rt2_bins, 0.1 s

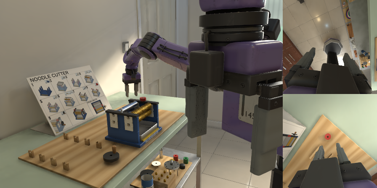R 127 -846 106, -1 -14 -99, -99 14 -1, 42. L 461 157 318, 0 0 -100, 0 -100 0, 94. Base. Camera 673 349 456, -44 -86 -26, -89 46 -4

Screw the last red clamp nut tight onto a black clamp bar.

0 128 128 126 128 128 128 141 128 128 128 128 128 128 0 128 128 128
